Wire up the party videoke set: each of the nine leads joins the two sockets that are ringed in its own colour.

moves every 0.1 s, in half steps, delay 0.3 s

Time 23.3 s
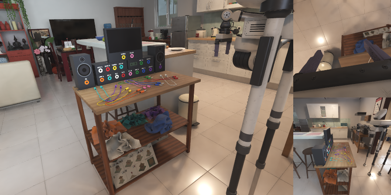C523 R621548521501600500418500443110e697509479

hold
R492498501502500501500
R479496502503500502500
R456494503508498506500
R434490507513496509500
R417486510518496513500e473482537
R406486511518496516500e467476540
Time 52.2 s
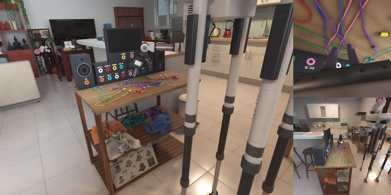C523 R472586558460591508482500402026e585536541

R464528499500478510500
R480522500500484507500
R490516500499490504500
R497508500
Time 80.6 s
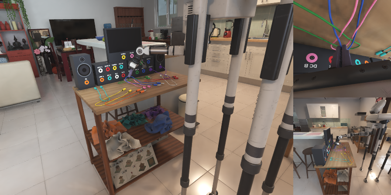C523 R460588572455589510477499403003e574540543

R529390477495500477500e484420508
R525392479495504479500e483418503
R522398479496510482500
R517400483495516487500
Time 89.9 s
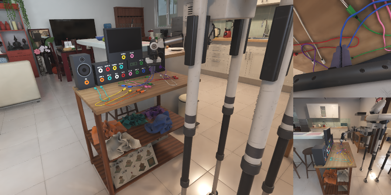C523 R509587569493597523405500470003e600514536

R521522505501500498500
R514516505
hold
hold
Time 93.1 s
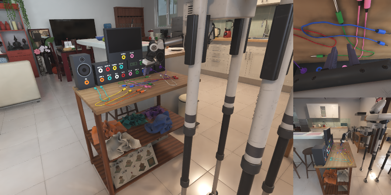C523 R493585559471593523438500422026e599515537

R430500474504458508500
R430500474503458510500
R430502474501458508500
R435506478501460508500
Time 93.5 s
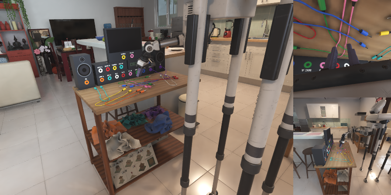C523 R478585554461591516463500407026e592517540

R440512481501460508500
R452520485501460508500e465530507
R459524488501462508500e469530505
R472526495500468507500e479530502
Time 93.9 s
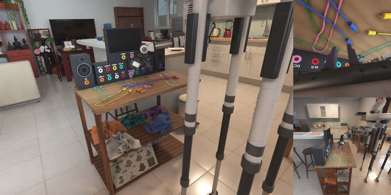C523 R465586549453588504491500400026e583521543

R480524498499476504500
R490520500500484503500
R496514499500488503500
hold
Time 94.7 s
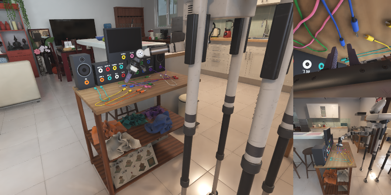C523 R456593547448585488523501403026e576531544

R492514497
R486526495
R482532494
R482532494
R483528496
R487520498e483502503
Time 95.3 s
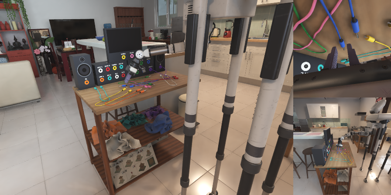C523 R455594547448585488523500403026e574533544

R491512499e489500502
hold
hold
hold
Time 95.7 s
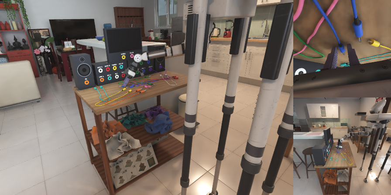C523 R451601545448585488523500403026e570536544

R500502500500500500474
hold
hold
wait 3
R499502502501500498500
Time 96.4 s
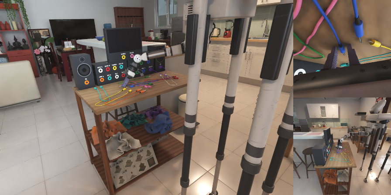C523 R451601545448585488523500403026e570536544

hold
R500500503
R503496502
R507486505500502500500
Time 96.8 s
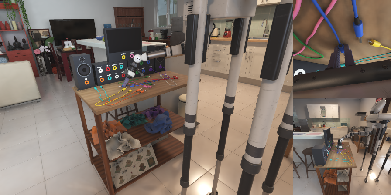C523 R451601545448585487523499403013e570535544

R513472509500506500500
R523460516500512500500
R530448526500518500500
R539444538500526500500e547460497
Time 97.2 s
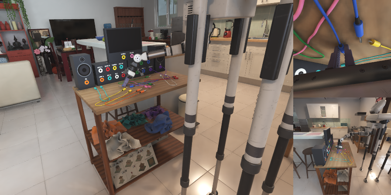C523 R452600546449585488523500403013e570535544

R551448549500532500500e552460493
R560458560500536500500e557466489
R564470568500538500500e556472486
R570484574500540500500e556482483
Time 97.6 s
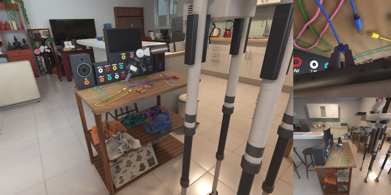C523 R457591551448585494510500401013e577529544

R573492579500540500500e552484483
R575502581500540500500e547492482
R576504583500540500500e546496481
R574504582500540500500e536496484
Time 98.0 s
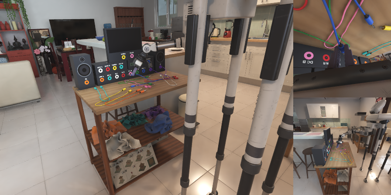C523 R470584564448585508484500401013e589523541

R574506582500540500500
R563510577500540500500
R553510574503542500500e508500496
R536518563501540498500e496500502
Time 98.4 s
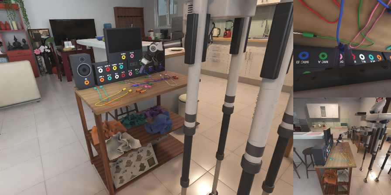C523 R485585581452585522457500410013e598522538

R522524555501538498500e481504509
R506528543500532500500
R494526533502526501500
R490522520500520500500
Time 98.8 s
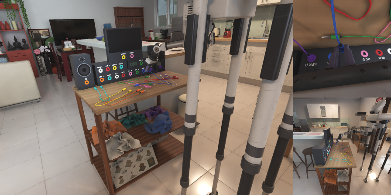C523 R496587595461585535434500425013e600523537

R491516513500514500500
R494508508
R498504503
hold
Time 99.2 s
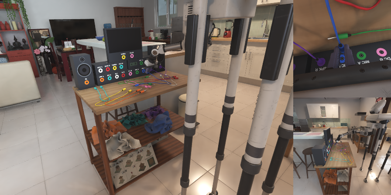C523 R496592602468585542420500440013e595526539

hold
hold
R500498507500502500500
R500494517502502501500
R499492526502502501500
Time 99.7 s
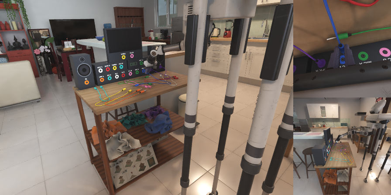C523 R495594603469585543419500442013e593527539

R495494531502502501500
R489496529
R485498524e476492510
R485498521e477496508
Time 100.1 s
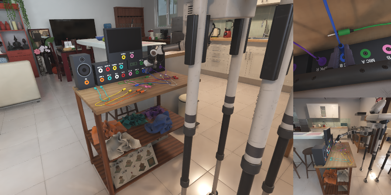C523 R495593607469585544418500443013e592527540

R485498521e477496508
R485500521503502500500e478502507
R484500523
R484498523503500502500
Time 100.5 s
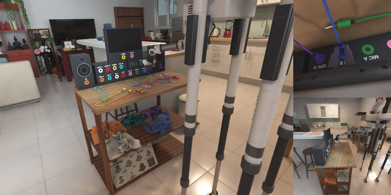C523 R493592612470585544418500443013e588526542

R483498527507500505500
R483498527
R487498522507500505500
hold
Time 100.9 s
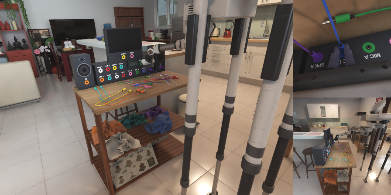C523 R491592615470585543418500443013e584527543

hold
R494500508505500503500
R499500502502500501500
R500500500
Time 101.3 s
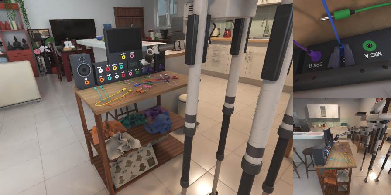C523 R490592616470585544418500443013e583527543

R501500498500500500513
hold
hold
hold
hold
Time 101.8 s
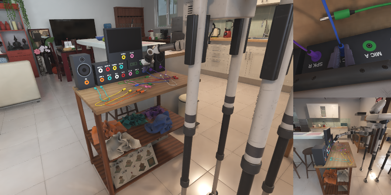C523 R490592616470585544418500443013e583527543

hold
hold
R502496497
R505490493
R509482487500496500500
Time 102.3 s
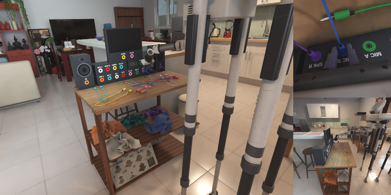C523 R490592616470584544418500443026e584527543

R515476479500492500500e531482490
R522470466500484500500e544474487
R524466453500476500500
R520472441500468500500
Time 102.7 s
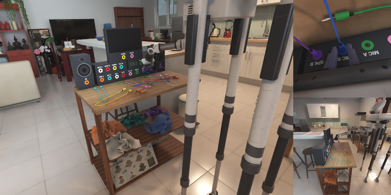C523 R491590614469584544419500442026e585526542

R513476433500464500500
R500488424498460499500
R492494418498458499500e534496483
R483502417498458499500e524500487
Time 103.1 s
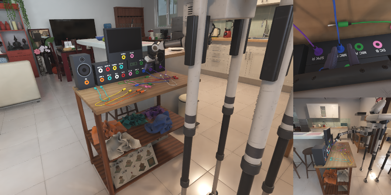C523 R495584604461584538430500428026e595522539

R482504416500458500500e517506490
R476506414500456500500e509510494
R476506414498456499500e505510496
R476508414498458499500e504508498
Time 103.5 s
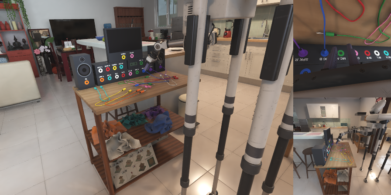C523 R494583588453584525454501411026e603522535

R476506414500458500500
R476508414500458500500
R474504415498458499500
R475510421498458499500
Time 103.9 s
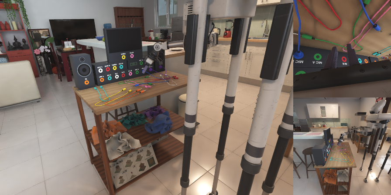C523 R489584570448585510482501402026e604523534

R475514428498458499500e481514509
R476522441500460500500e472516512
R477526454500462500500e472520512
R482532470500468500500e473524510
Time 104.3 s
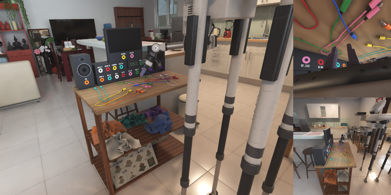C523 R484585554447585494511501401026e603527535

R484528484500474500500
R489522492500482500500
R492514497500488500500
R498508499
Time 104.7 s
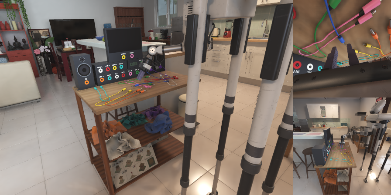C523 R480591545450585482536501407026e598531537

hold
R500500500
hold
hold
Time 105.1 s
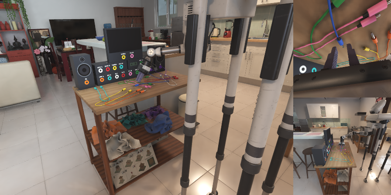C523 R479593544452585478543501410026e595533538

R498510503498496499492
R493520503498490499500
R490530500498490499500
R487534498500492500500
R488528496
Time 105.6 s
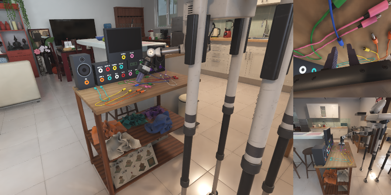C523 R478594545452585477544500410024e594534538

R491518496501498498500
hold
R498502499500500500500
hold
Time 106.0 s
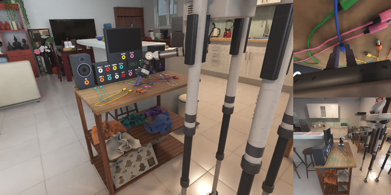C523 R476600544454585474548500412018e591538539

R500500500500500500482
hold
hold
hold
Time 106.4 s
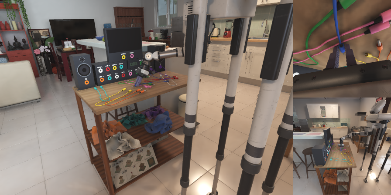C523 R475601544454585474548500413018e590538539

hold
hold
R502498501
R503494502
R505486506500502500500e507488500
